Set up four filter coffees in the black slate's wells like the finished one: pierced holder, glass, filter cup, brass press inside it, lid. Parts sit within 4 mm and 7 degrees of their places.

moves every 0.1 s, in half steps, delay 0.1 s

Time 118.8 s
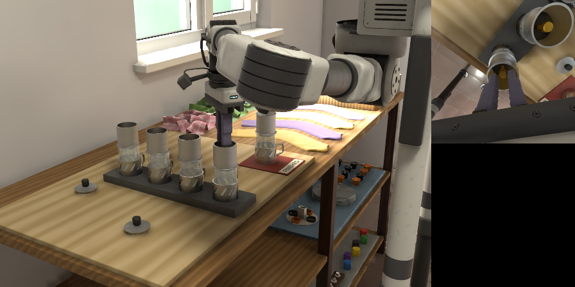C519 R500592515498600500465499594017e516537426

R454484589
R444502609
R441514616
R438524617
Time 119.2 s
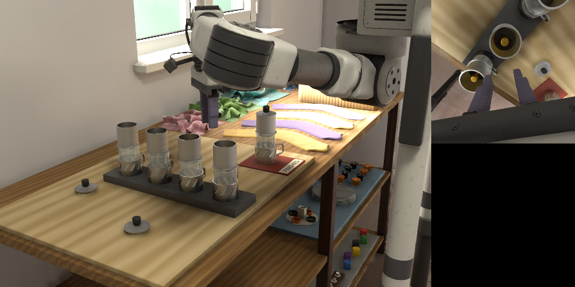C519 R491587532499600500465499594035e503532441

R438528617
R438532617
R438534617
R439538615
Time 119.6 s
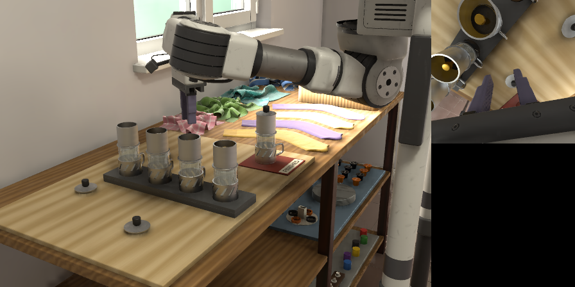C519 R478592556499600500465500594035e489534465

R440542613
R440548613
R441552609
R450558596
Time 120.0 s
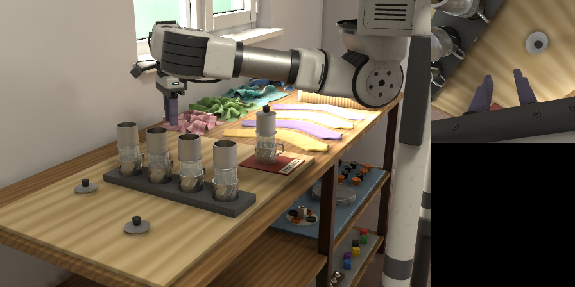C519 R466601579500600500465500594035e483539490

R459562578
R472556549
R484544524
R492526507
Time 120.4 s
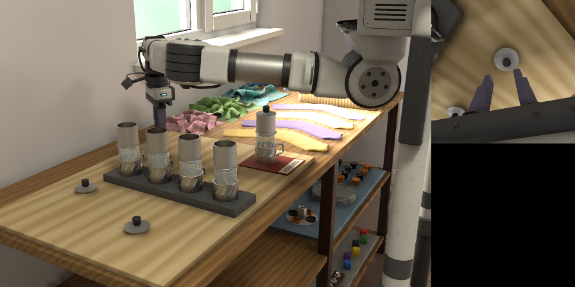C519 R458612595499600500465500594035e484547508

hold
hold
hold
R501522498
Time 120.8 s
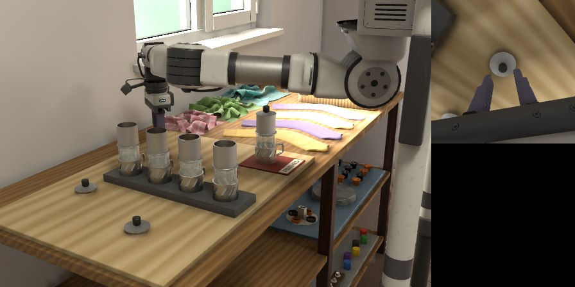C519 R457615596499600500466500594035e484549510

R503544499
R502558501
R499552502500500500477
R500534500
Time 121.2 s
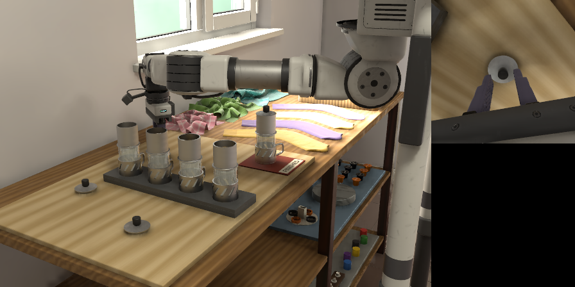C519 R457624596499600500465500594035e483552510

R500514500
hold
hold
hold
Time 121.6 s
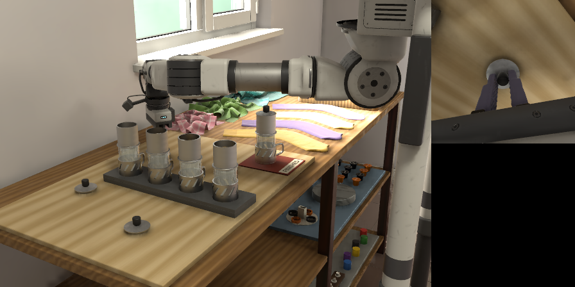C519 R457627596499600500465500594017e484555510

hold
hold
R500500500500500500493
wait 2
R500484500
R501460498
R498426495
R493398488
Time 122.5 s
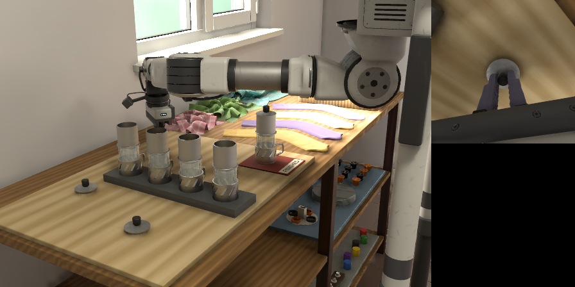C519 R457624596499600500466500594016e483553510

R485380475
R478374458
R465388435
R454406414
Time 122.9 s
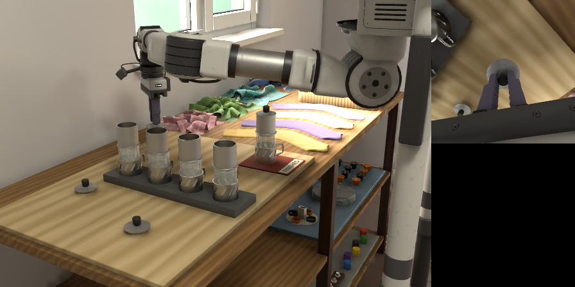C519 R454601591499600500465499594016e484541505

R443434396
R439456387
R440472388
R446476399
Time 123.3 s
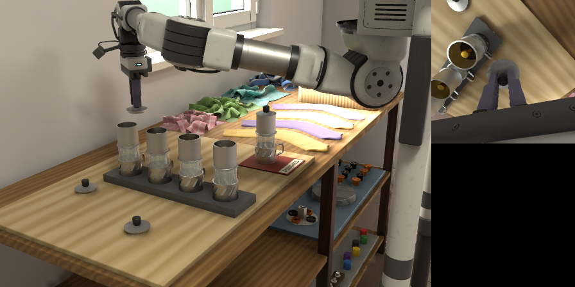C519 R444585571499600500465499594016e485534489

R461482424
R474490452
R486496478
hold
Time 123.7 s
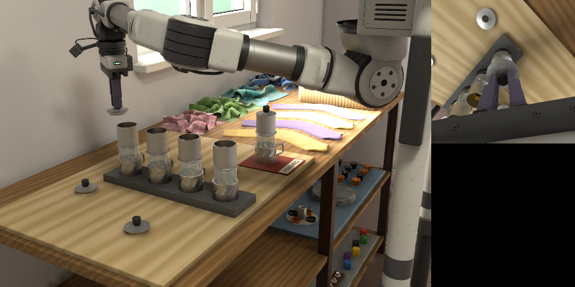C519 R435582554499600500465499594016e486533479

hold
R500500500
R504500502
R518508504
R531518508
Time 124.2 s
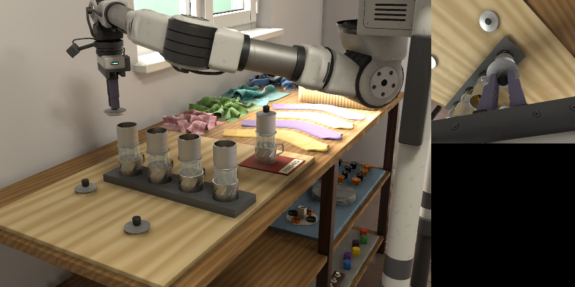C519 R435581553499600500465500594016e486532478

R531530508
R522536506
R512534503
R504528502500500500512
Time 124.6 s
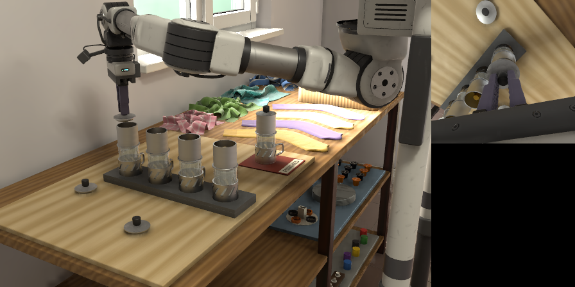C519 R440587555499600500465500594016e486534476

R502516501
R500506500
hold
hold
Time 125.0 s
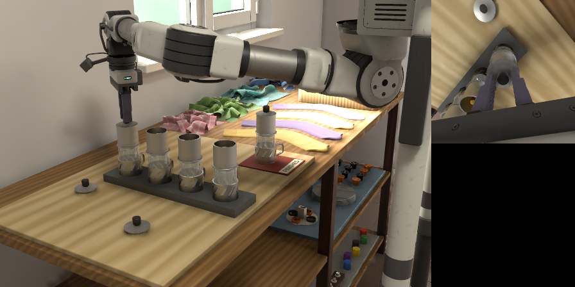C519 R441591555499600500465500594028e486536476

hold
R500500500
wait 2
R500484500
R496468498500500500506
R483464490
R465478481500502500500
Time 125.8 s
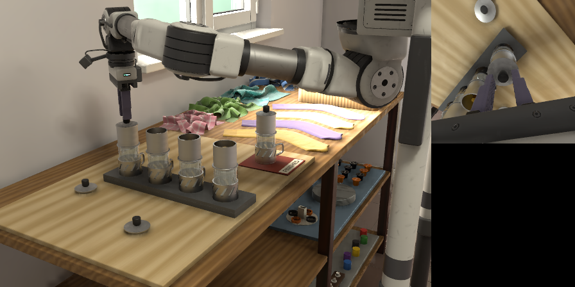C519 R440587555499600500465500594028e486535476

R440512467500508500500
R423546457500514500500
R412576452500518500500
R415590455502520501500
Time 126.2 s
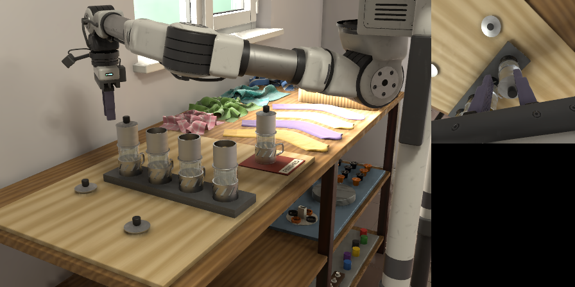C519 R430589548499600500470500596034e486537477

R435600465502520501500
R457600475499516502500
R476580486499510502500
R489554495499506502500
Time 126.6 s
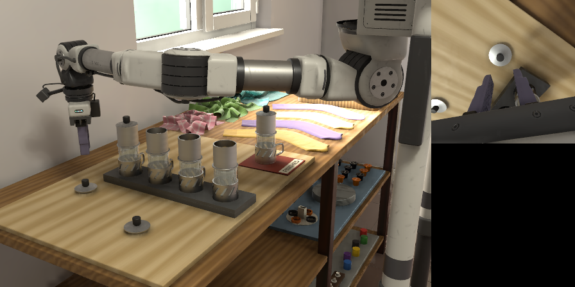C519 R416608540499600500483500599034e484548479

R498526499
hold
R500500500
hold
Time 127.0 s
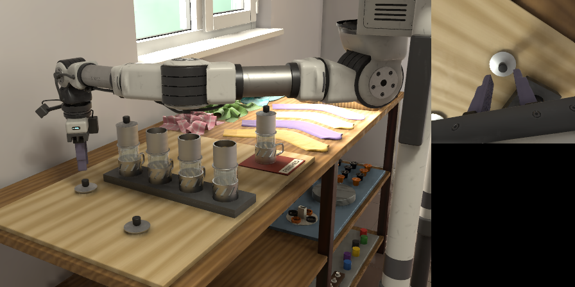C519 R415616540499600500486500599034e483552480

R499504502
R500522500
R500542500
R500554500
R500552500500500500477
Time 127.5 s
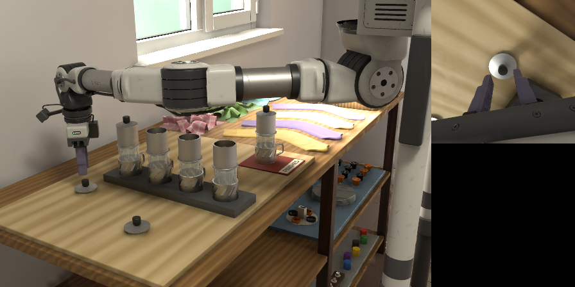C519 R415620540499600500486500599034e483554480

R500534500
R500514500
hold
hold
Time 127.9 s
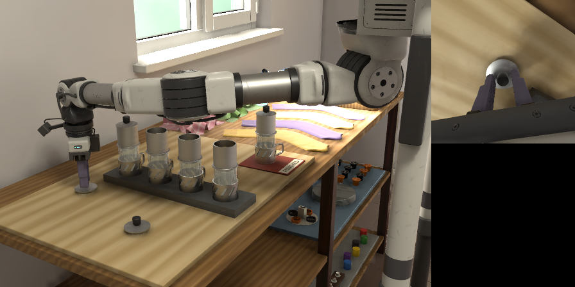C519 R415627540499600500486500599020e483557480

hold
hold
R500500500500500500493
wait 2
R500482500
R500460500
R503426499
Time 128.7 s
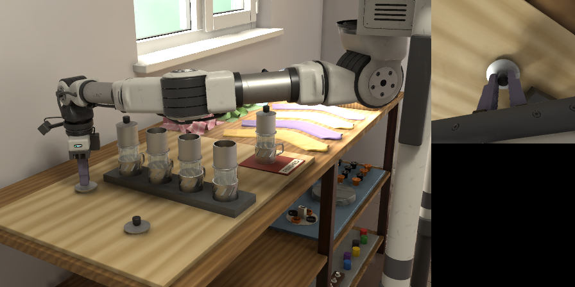C519 R415625540499600500486500599016e483557480

R507400499
R516378499
R527370499
R547374500
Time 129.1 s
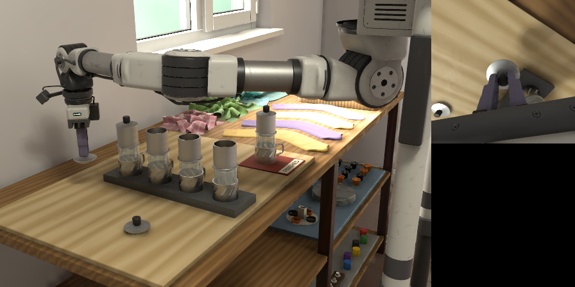C519 R417604540498600500486500599016e484547478

R566390500
R591424499499500497500
R609454499
R616478498
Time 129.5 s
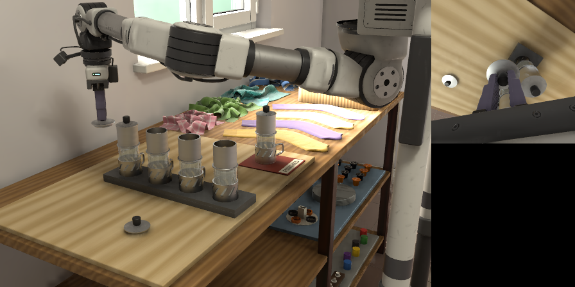C519 R432584540498600500486500599016e488535470

R613490500
R589498500
R560500500
R529502500
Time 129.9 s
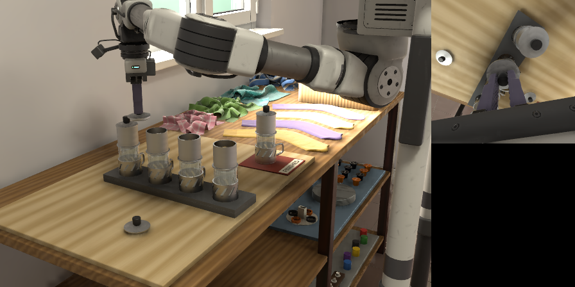C519 R452581540498600500486500599016e493531459

hold
hold
hold
hold
R516508503
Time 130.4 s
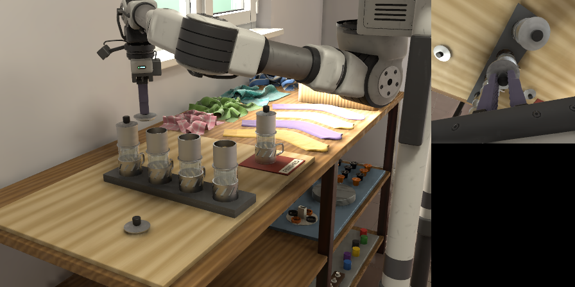C519 R454582540499600500486500599016e493530458

R531518506
R532528506
R522534504
R512534503
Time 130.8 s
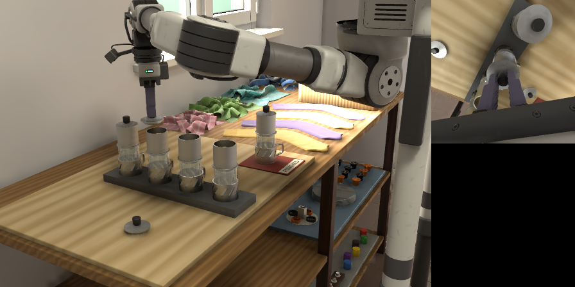C519 R459585541499600500486500599016e493531457

R504528500500500500512
R500516500
hold
R500502500
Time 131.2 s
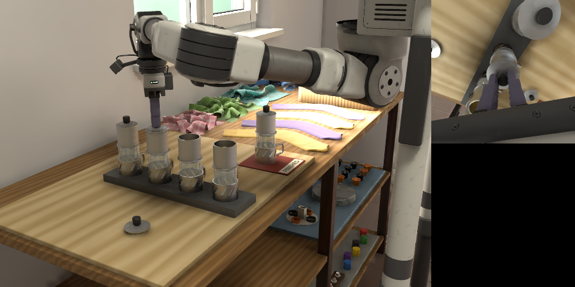C519 R461590541499600500486500599016e493534456

hold
hold
hold
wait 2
R500482500
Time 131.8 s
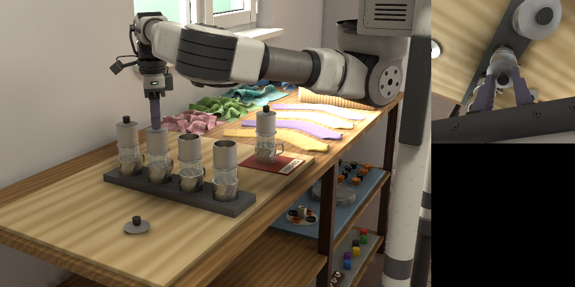C519 R461591541499600500486500599028e493534456

R502466501500500500506
R514460507
R532468517
R557498529500502500500
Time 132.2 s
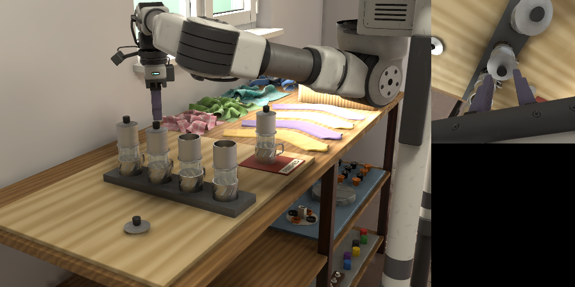C519 R462585542499600500486500599034e494531456

R577534539500504500500
R590564545500504500500
R595576547500504500500
R597584548500506500500
